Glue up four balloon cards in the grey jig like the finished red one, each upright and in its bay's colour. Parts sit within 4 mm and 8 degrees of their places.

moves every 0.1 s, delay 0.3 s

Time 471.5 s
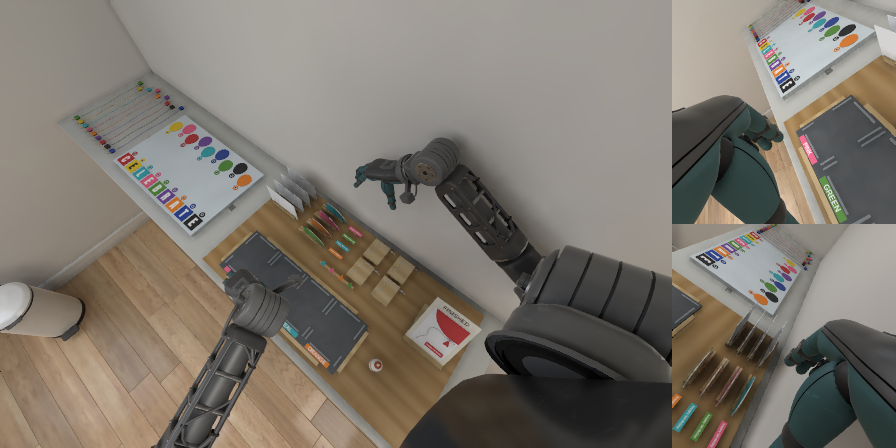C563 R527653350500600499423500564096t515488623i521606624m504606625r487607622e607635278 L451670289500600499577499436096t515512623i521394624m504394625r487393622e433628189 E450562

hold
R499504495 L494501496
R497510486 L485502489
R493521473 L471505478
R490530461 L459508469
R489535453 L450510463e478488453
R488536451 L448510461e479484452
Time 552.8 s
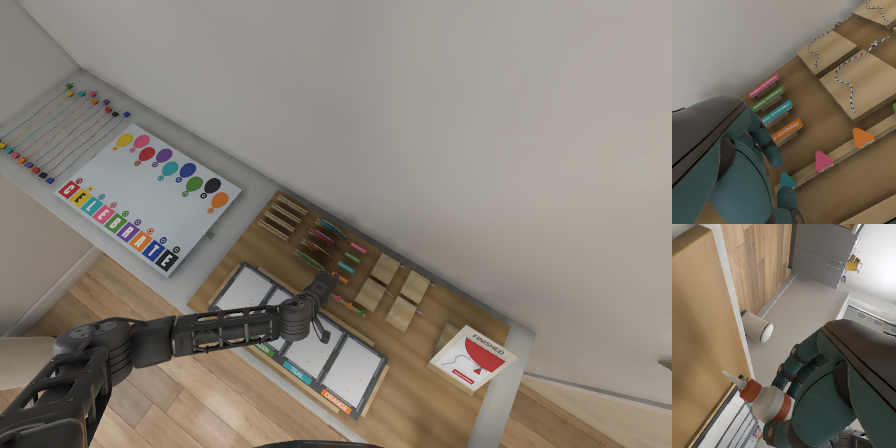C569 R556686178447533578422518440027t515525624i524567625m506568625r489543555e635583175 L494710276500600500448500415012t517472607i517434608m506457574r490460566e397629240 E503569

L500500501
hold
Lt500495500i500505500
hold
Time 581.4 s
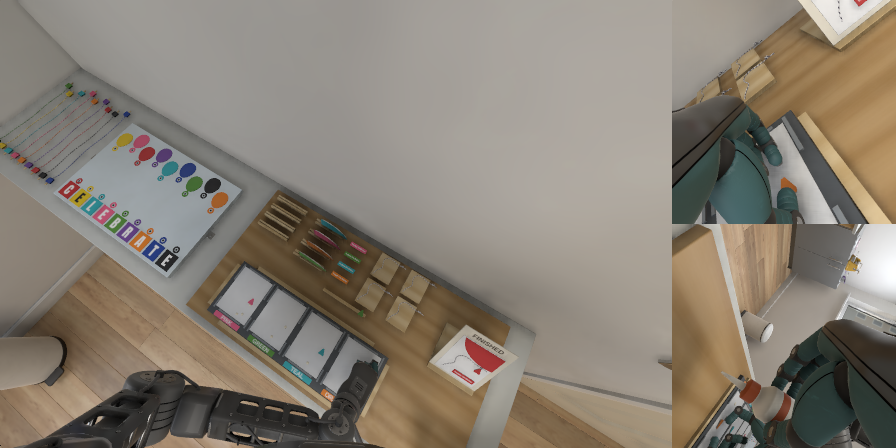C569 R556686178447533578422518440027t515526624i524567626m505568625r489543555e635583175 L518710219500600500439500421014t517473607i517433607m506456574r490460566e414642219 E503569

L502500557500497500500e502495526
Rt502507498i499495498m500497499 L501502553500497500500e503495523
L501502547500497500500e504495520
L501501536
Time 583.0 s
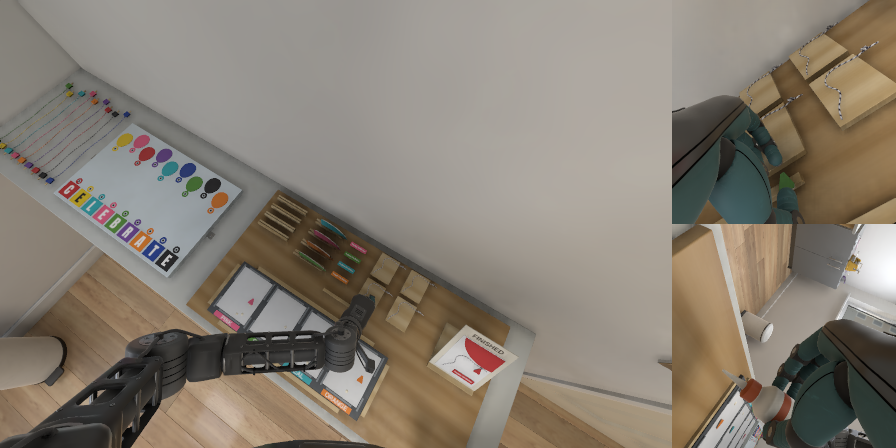C569 R556686178447533578422518440027t515525625i524567625m506568625r489543555e635583174 L519711260500600500447500415014t517473607i517433607m506456574r490460566e417639235 E503569

hold
L500500500501500501500t500496500i500504501
hold
L501501500i500505500
L500501500t500498500i500505500
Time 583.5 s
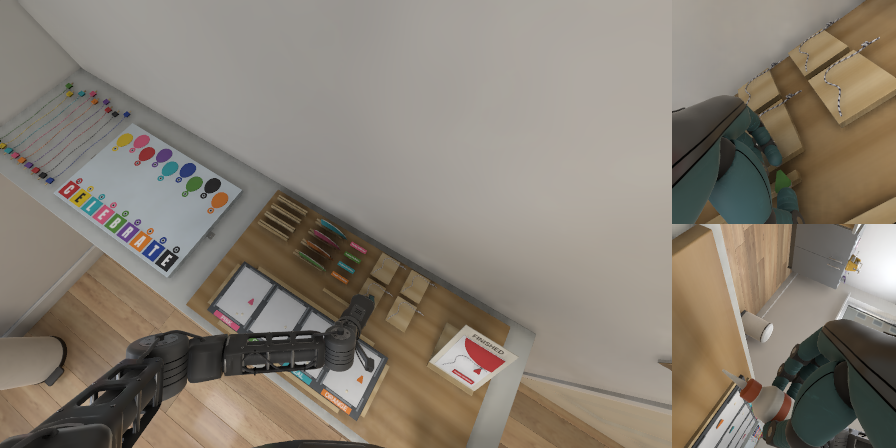C569 R556686178447533578422518440027t515525625i524567625m506568625r489543555e635583174 L519713260501600500448500415014t517473607i517433607m506456574r490460566e418640234 E503569

Rt499508498i500496499 Lt500498500i500505500
Li500501500
L499500500t501499499i501503499m500500499r500500499
L492495499t501499499m500500497r500500497
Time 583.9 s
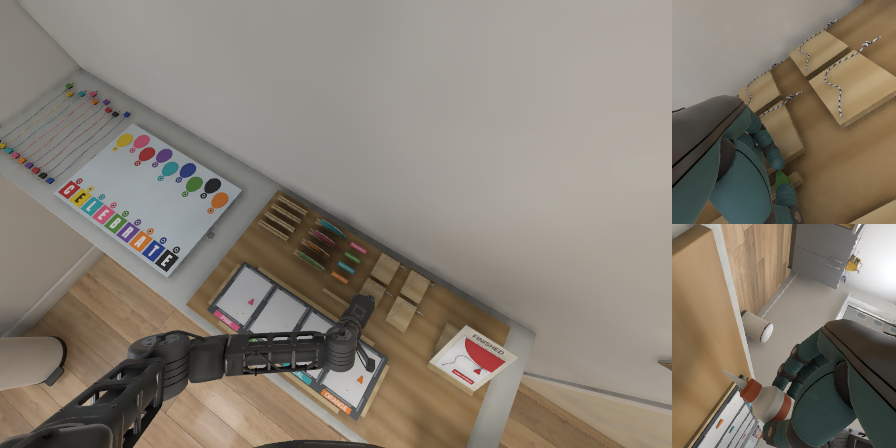C569 R556686178447533578422518440027t515525625i524567625m506568625r489543555e635583174 L520713260500600501448501415007t517469607i518438608m506456574r490460566e418640234 E503569

L482491497500501500500t500496500i500505500m500500501r500500501
L464491494500502500500i500505500m500500502r500500501e463488500
L449493492500502500500t499496500i500505500m500500502e451481498
L440496491500502500500t500497500i501504500e445476493
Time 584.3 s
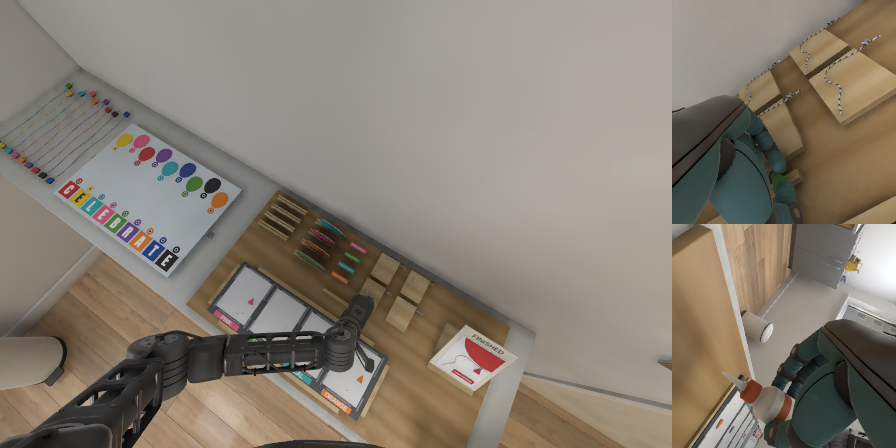C569 R556686178447533578422518440027t514525624i524567625m506568625r489543555e635583174 L519712260500600501448501415004t518467606i519442608m506456573r490460565e417640234 E503569

L439497490499502500500t500497500e446472489
L440498489500503500500i500502500e449469488
L441498490500503500500t500496500e453466488
Rt501508498 L443499490t500495500e458465487
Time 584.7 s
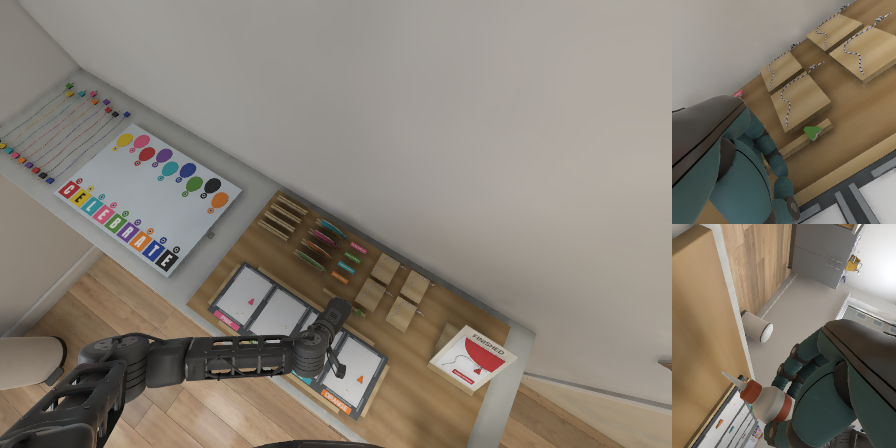C569 R556686178447533578422518440027t514525624i524567625m506568625r489543555e635583175 L500709257500600501446501416000t517463606i519447608m507457574r490460566e399633233 E503569

L448499492500502500500t500499499i500502499
L460501493t501498498i501503498m500500497r500500498
L473502496500501500500r500500497
L488502498m500500497r500500497
